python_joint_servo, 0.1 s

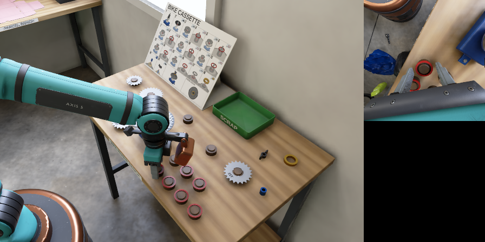R joints 43 0 112 0 68 12, 482 -389 28, 0 0 -100, 82 57 0, 56. Base. Camera 97 -847 789, 54 49 -69, 68 -73 0
arm.servo_j([0.747, -0.001, 1.952, 0.002, 1.187, 0.214])
arm.gripper.move(0.056)
base.move(0.000, 0.000, 0.000)

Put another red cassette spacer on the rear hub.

arm.servo_j([0.746, 0.000, 1.951, 0.003, 1.188, 0.214])
arm.gripper.move(0.016)
